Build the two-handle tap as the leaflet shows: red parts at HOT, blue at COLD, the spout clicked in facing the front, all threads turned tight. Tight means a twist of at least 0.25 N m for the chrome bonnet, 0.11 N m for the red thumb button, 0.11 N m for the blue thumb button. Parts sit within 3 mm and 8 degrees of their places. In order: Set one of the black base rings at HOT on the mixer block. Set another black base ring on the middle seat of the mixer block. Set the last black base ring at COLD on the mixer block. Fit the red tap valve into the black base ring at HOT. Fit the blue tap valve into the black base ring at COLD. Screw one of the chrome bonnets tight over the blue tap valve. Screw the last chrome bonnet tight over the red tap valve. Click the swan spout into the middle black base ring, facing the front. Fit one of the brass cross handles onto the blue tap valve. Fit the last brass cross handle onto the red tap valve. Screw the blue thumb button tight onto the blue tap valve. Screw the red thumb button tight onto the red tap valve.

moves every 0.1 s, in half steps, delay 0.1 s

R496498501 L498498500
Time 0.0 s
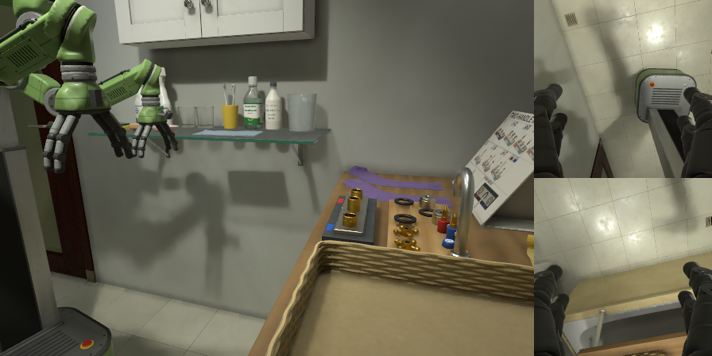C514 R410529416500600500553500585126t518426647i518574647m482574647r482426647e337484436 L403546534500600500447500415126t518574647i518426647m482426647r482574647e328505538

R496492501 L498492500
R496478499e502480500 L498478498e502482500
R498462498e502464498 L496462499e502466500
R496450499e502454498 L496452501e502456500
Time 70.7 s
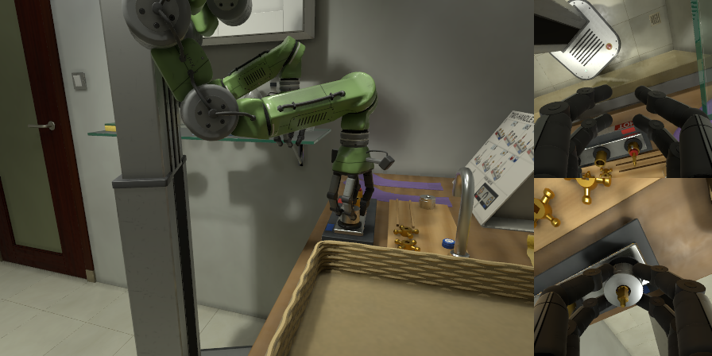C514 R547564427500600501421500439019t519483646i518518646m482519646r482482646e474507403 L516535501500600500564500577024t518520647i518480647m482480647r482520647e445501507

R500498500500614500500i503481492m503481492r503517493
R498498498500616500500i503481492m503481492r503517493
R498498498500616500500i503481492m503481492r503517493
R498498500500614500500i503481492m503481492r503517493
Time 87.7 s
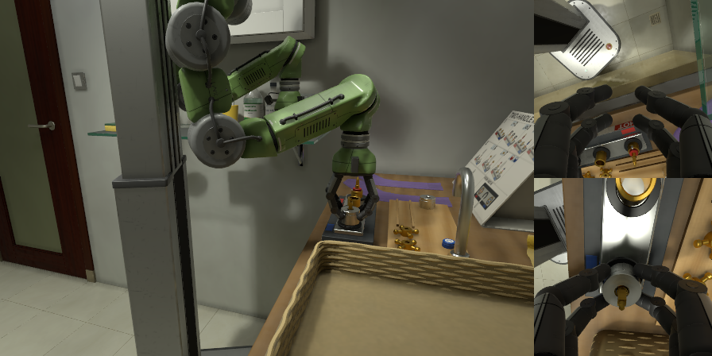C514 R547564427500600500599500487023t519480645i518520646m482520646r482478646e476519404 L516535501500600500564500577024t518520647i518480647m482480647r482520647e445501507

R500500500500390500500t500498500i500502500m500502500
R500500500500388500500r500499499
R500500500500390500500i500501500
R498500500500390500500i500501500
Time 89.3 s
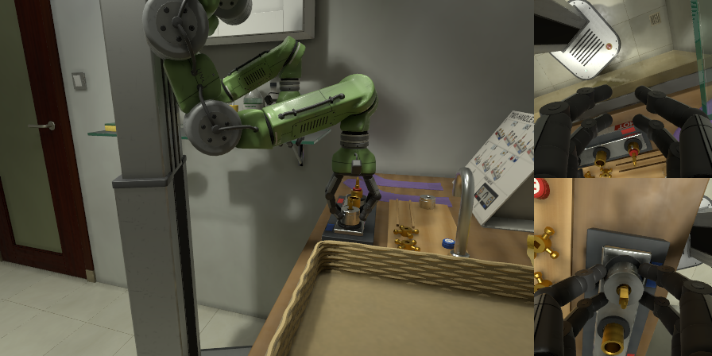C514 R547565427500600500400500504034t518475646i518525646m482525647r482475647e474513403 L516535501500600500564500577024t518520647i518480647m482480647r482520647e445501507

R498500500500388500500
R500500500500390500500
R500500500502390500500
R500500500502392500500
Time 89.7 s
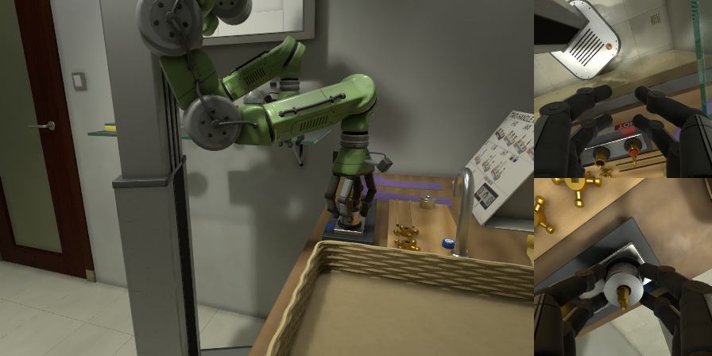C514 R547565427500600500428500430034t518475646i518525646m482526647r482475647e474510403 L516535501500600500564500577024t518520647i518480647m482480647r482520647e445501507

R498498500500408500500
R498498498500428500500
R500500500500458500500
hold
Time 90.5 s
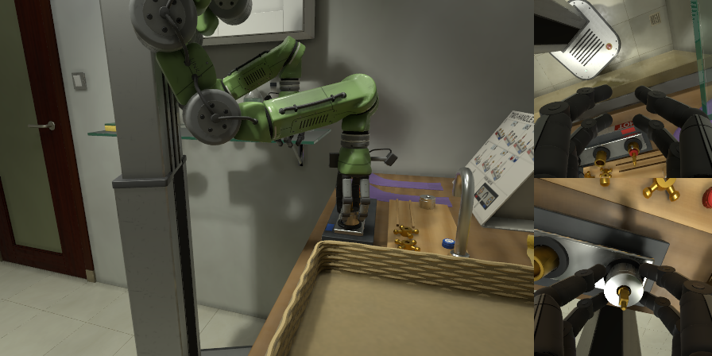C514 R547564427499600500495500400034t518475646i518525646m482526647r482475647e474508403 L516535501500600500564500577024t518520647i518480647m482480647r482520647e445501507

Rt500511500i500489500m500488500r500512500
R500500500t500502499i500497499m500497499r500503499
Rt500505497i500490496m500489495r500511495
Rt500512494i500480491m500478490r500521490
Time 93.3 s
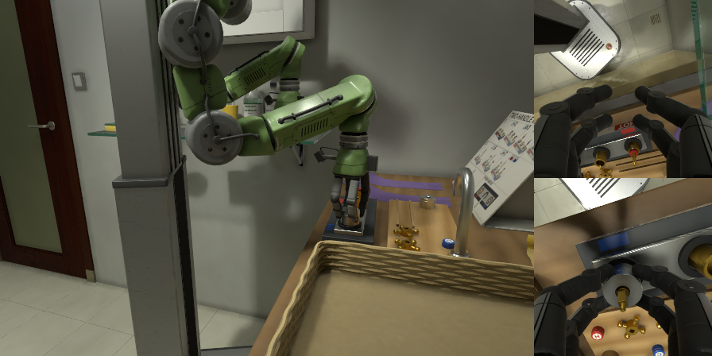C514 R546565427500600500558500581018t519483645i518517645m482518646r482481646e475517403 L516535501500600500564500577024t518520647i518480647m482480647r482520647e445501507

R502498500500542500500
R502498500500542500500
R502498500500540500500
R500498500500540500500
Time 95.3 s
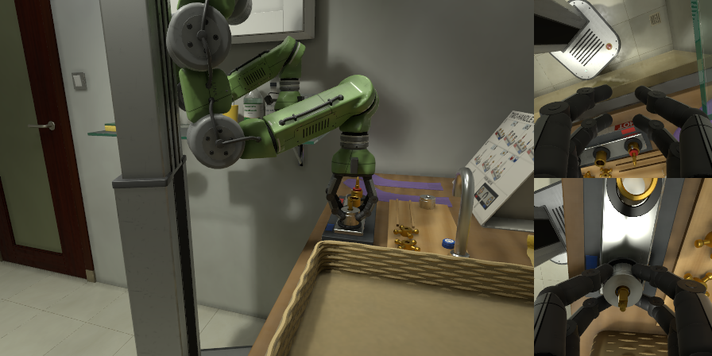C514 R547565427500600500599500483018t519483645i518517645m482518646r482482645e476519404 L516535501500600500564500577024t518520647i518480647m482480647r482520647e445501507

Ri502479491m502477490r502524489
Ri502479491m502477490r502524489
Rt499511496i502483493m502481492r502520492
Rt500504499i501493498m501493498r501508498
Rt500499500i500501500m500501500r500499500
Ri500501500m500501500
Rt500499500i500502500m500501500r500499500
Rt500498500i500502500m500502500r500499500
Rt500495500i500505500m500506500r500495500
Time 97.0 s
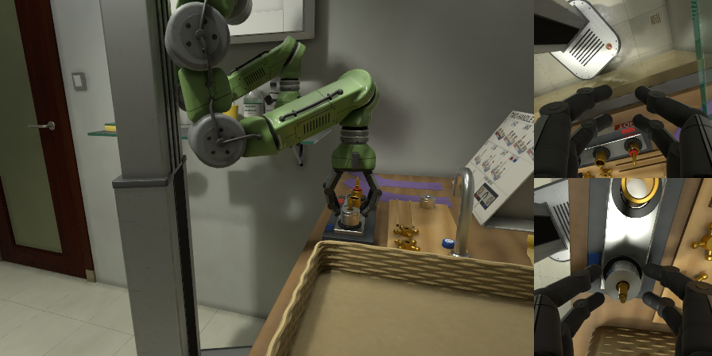C514 R547561427500600499599500485044t518470647i518530647m482530646r482470647e476518404 L516535501500600500564500577024t518520647i518480647m482480647r482520647e445501507

R524434522500430500500
R536454530500406500500
R545474535500394500500
R551486536500390500500
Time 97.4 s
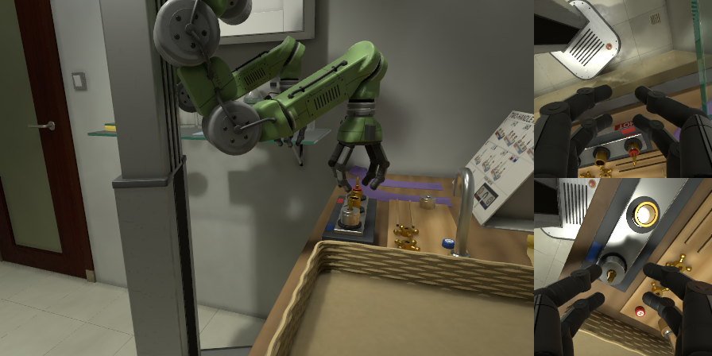C514 R551548432500600500595500531044t518470647i518530647m482530646r482470647e484513406 L516535501500600500564500577024t518520647i518480647m482480647r482520647e445501507

R553496535500390500500
R553502535500390500500
R551504536502390500500
R549506536502392500500
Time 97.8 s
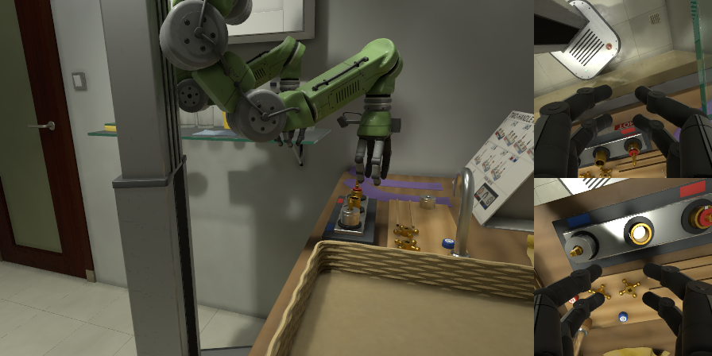C514 R563546440500600499543501590044t518470647i518530647m482530646r482470647e496508411 L516535501500600500564500577024t518520647i518480647m482480647r482520647e445501507

R549506536502392498500
R549508536502390498500
R551508534502390498500
R551510534500390500500
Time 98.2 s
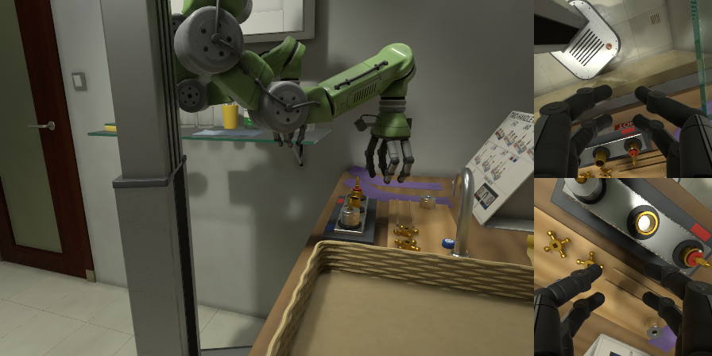C514 R574548447500600500464500593044t518470647i518530647m482530646r482470647e506505416 L516535501500600500564500577024t518520647i518480647m482480647r482520647e445501507

R551510536500390498500
R551510536502392498500
R551510536502392500500
R553510537502390500500
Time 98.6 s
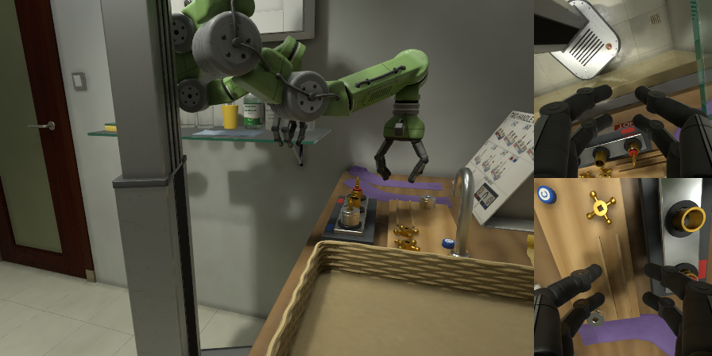C514 R585551455499600500408500538044t518470647i518530647m482530646r482470647e517500422 L517535501500600500564500577024t518520647i518480647m482480647r482520647e445501507

R556512539502390498500
R556512541502392498500
R556512539502398498500
R555510537502406498500
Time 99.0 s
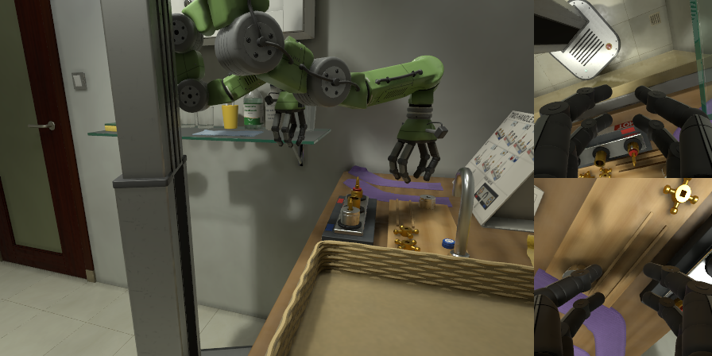C514 R597553464499600499408499460043t518470647i518530647m482530646r482470647e529493429 L517535501500600500564500577024t518520647i518480647m482480647r482520647e445501507

R546508530502428498500
R533506525502456498500
R516504511502478498500
R504500501
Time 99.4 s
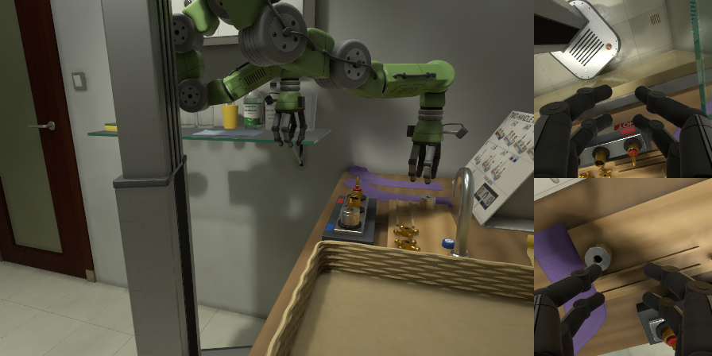C514 R607556471499600499442499419043t518470647i518530647m482530646r482470647e539484436 L517535502500600500564500577024t518520647i518480647m482480647r482520647e445501507

hold
hold
hold
hold
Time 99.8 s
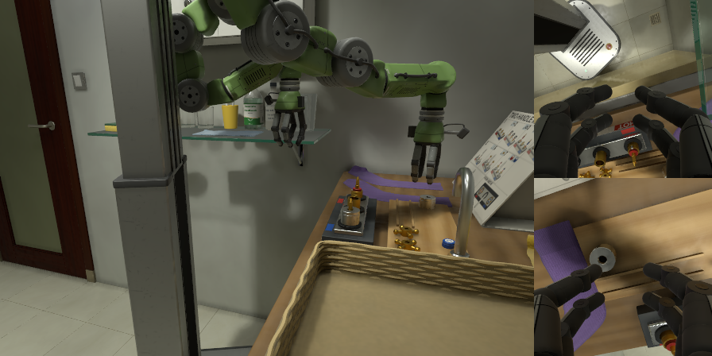C514 R608556472500600500445500417043t518470647i518530647m482530646r482470647e540484436 L516535501500600500564500577024t518520647i518480647m482480647r482520647e445501507

B503502500
B511507500
B519513500
B520515500
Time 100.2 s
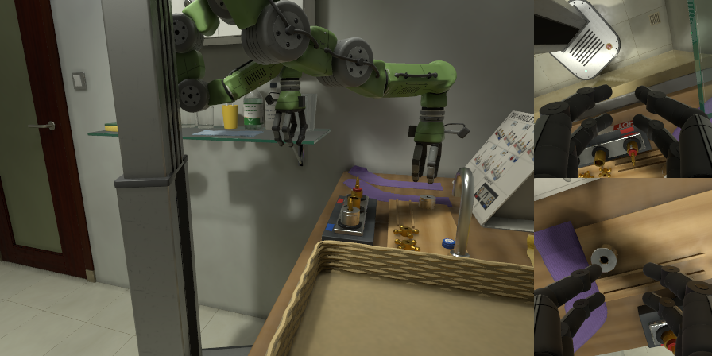C514 R608556472500600500445500417043t518470647i518530647m482530646r482470647e542484437 L517535502500600500564500577024t518520647i518480647m482480647r482520647e447501509

B513509500
hold
hold
hold
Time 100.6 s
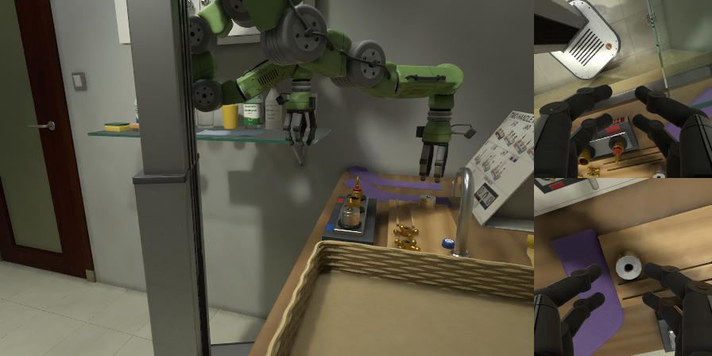C514 R617557479499600499445499417043t518470647i518530647m482530646r482470647e547484442 L526536509499600499564501577024t518520647i518480647m482480647r482520647e452501513

hold
hold
R507504507
hold
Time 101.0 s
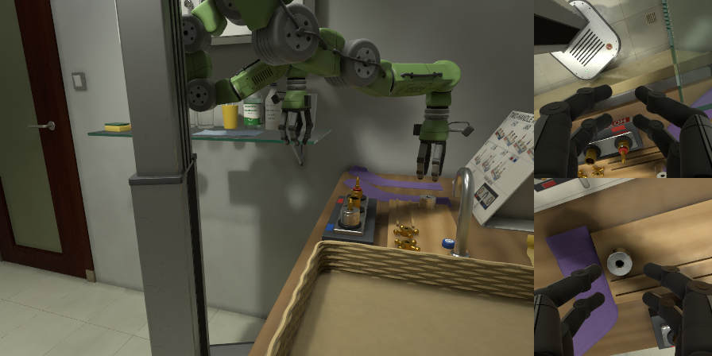C514 R613555476500600500445500417043t518470647i518530647m482530646r482470647e547484441 L522535506500600501564499577024t518520647i518480647m482480647r482520647e451501513

hold
hold
R493510495
R493526495
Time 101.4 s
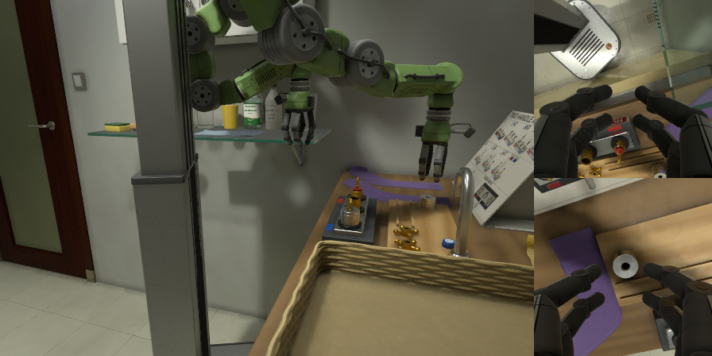C514 R615556478500600500445499417043t518470647i518530647m482530646r482470647e547484442 L524536508500600500564500577024t518520647i518480647m482480647r482520647e452501513

R495534497
R498530498500498500500
R500518500
hold
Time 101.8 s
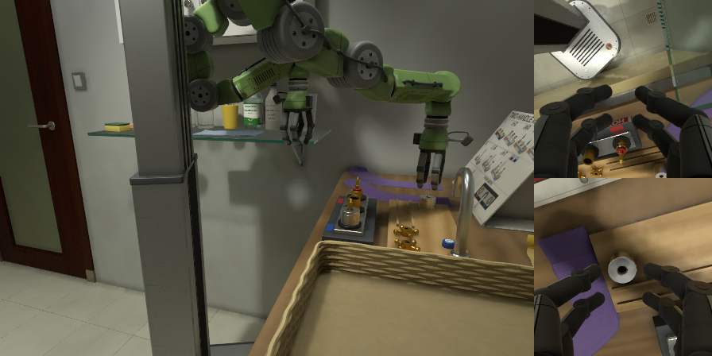C514 R614562477500600500445500416043t518470647i518530647m482530646r482470647e548485442 L523535507500600500564500577024t518520647i518480647m482480647r482520647e452501513

hold
hold
hold
hold
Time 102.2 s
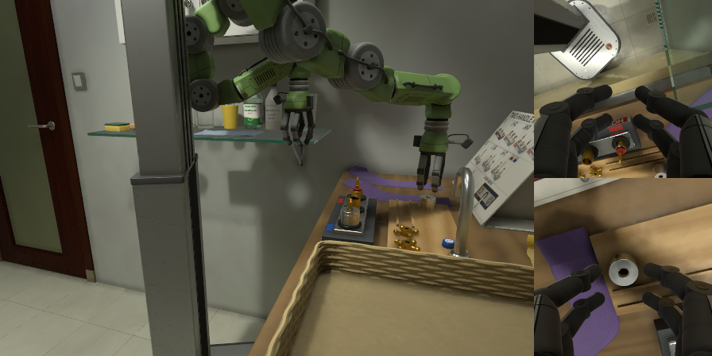C514 R615563477500600500445500416043t518470647i518530647m482530646r482470647e547486442 L523535507500600500564500577024t518520647i518480647m482480647r482520647e452501513

hold
R497498496
R497498496
hold
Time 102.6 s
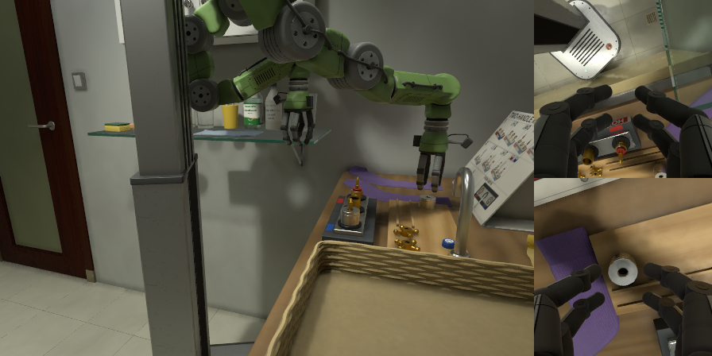C514 R614563477500600500445500416043t518470647i518530647m482530646r482470647e547486442 L523535507500600500564500577024t518520647i518480647m482480647r482520647e452501513

hold
R498512498
R498526498
R498538500502500500500
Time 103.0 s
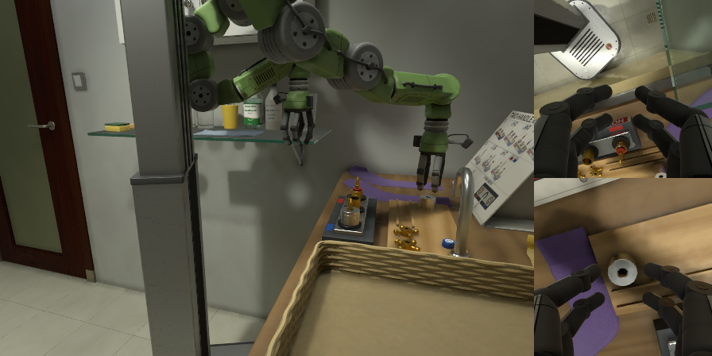C514 R614564477500600500445500416043t518470647i518530647m482530646r482470647e547486442 L523535507500600500564500577024t518520647i518480647m482480647r482520647e452501513

R500542500
R498538498
R498526498
R498512498
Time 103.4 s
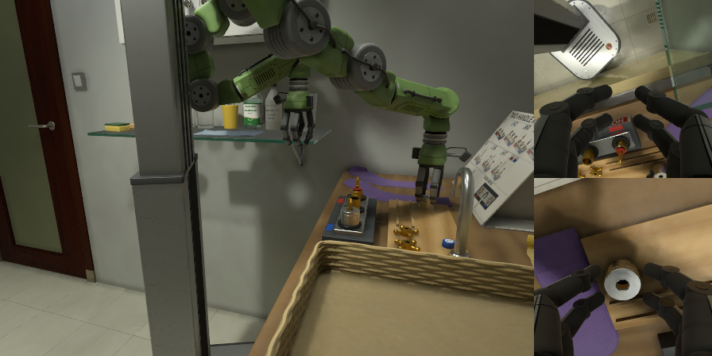C514 R614573477499600500445500416043t518470647i518530647m482530646r482470647e549486443 L523535507500600500564500577024t518520647i518480647m482480647r482520647e452501513

R498502498
hold
hold
Rt500503500i500497500m500498501r500504500
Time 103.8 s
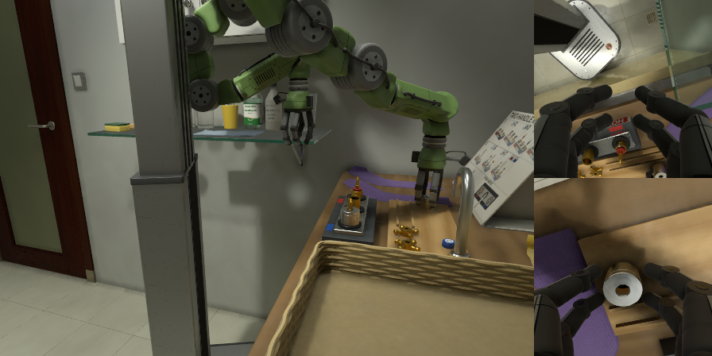C514 R614574477500600500445500416043t518470647i518530647m482530646r482470647e550486443 L523535507500600500564500577024t518520647i518480647m482480647r482520647e452501513

Rt500508500i500491500m500493501r500509500
Rt500512500i500488500m500489500r500513499
Rt500512500i500487500m500487500r500513500
Rt500505500i500494500m500488500r500506500
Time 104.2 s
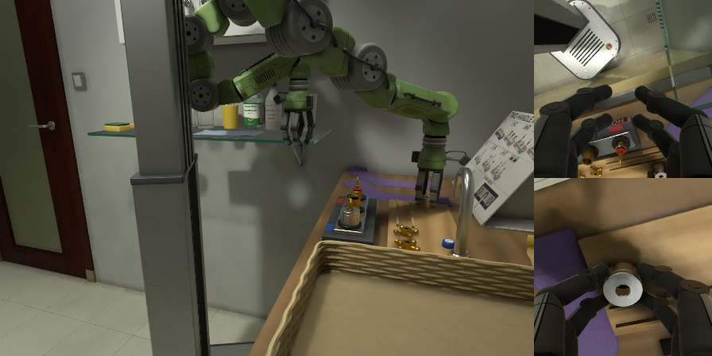C514 R614574477500600500445500416025t518480647i518521647m482523647r482479647e550486443 L523535507500600500564500577024t518520647i518480647m482480647r482520647e452501513

Rt500502499i500494498m500496499r500505498
Rt500507496i500486494m500490495r500513494
Rt500510495i500485493m500488494r500516493
R498496498i500486494r500515494
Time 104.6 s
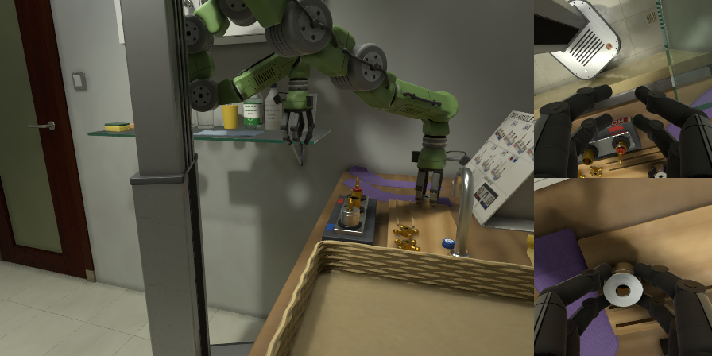C514 R614574477500600500445500416022t519481646i518519647m482520646r482481647e550486443 L523535507500600500564500577024t518520647i518480647m482480647r482520647e452501513

R498480498t500508497r500514495
R494462499500498500500
R481446497500486500500
R461438497500470500500i500485495m500488496r500514495
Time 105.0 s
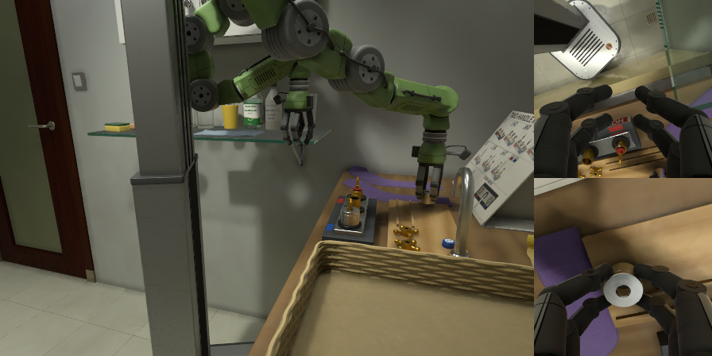C514 R614569477500600501447500415021t519482646i518519646m482519646r482482646e548487442 L523535507500600500564500577024t518520647i518480647m482480647r482520647e452501513

R434440495500446500500t499510497i500483494m500486495r500516494
R412446495498424500500t499511496i500481493m500484494r500518493
R406452494498408500500t499512495i500480492m500483493r500519492
R408454496500402500500
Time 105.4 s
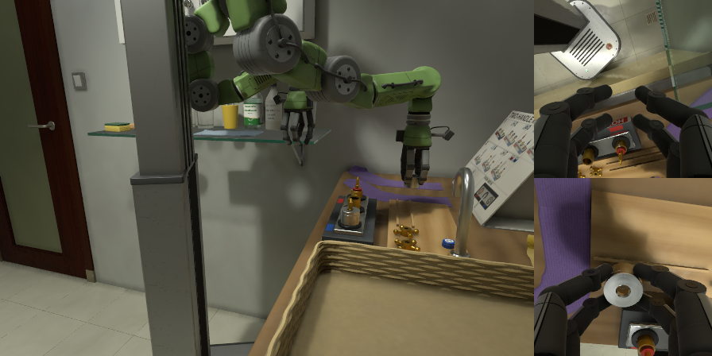C514 R599557476501600500488500401020t519482646i518519646m482519646r482482646e534492437 L523535507500600500564500577024t518520647i518480647m482480647r482520647e452501513

R410460494498400502500
R412464495498400502500
R410466496498402502500
R410468496498408502500
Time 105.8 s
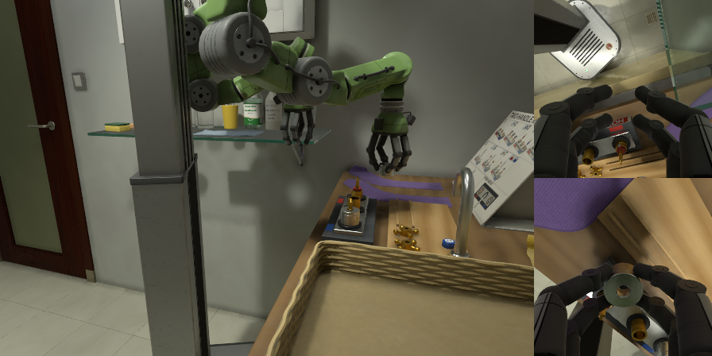C514 R581549475501600501557500418020t519482646i518519646m482519646r482482646e519493431 L523535507500600500564500577024t518520647i518480647m482480647r482520647e452501513

R416476495498420502500
R430486496498438502500
R453506498500464502500
R475524498500484502500
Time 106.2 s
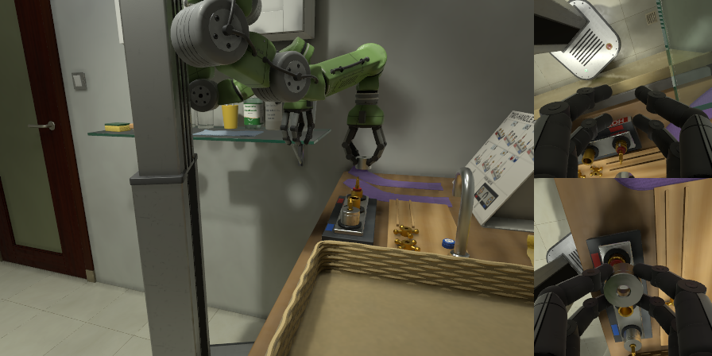C514 R565544474501600500590499457020t519482646i518519646m482519646r482482646e507491425 L523535507500600500564500577024t518520647i518480647m482480647r482520647e452501513

R491520497
R498508498
hold
hold
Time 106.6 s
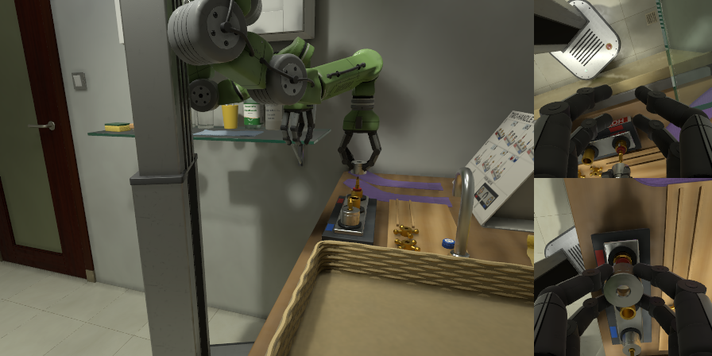C514 R563548474500600500592500460020t519482646i518519646m482519646r482482646e505492424 L523535507500600500564500577024t518520647i518480647m482480647r482520647e452501513

R498512502500498500500
R497526505
R496536503
R500540500t499507497i501486495m501490496r501513495
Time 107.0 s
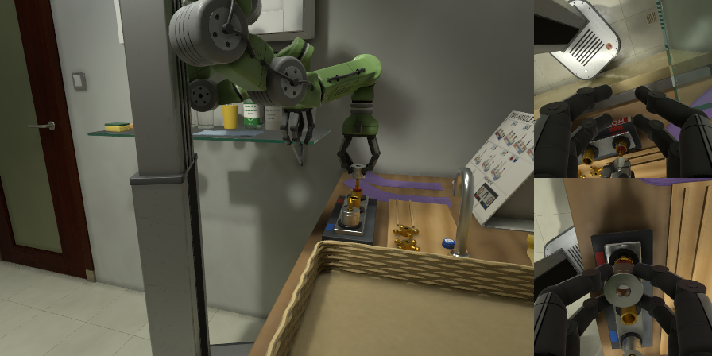C514 R562552475500600500592500461020t519482646i518519646m482519646r482482646e505494424 L523535507500600500564500577024t518520647i518480647m482480647r482520647e452501513

R500542498i501486495m501490496r501513495
R500540498t499508497i501485495m501488496r501514495
R498534498t499510497i501483494m501486495r501516494
R498528498t499509497i501485495m501488496r501514495
